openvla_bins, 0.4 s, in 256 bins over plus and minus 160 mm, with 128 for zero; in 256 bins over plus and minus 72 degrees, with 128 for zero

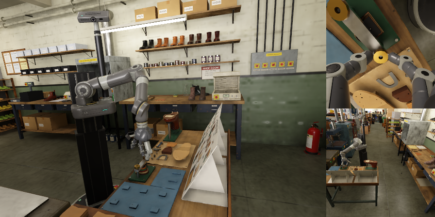R -103 270 1054, 7 98 21, -50 -15 86, 28, tips 0 -27 175, 30 127 155, 0 25 177, -30 116 164. Base. Camera 1367, -7 -98 -21

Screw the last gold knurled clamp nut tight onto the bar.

128 128 128 128 128 128 71 128 124 128 128 126 130 128 132 128 128 134 123 128 128 128
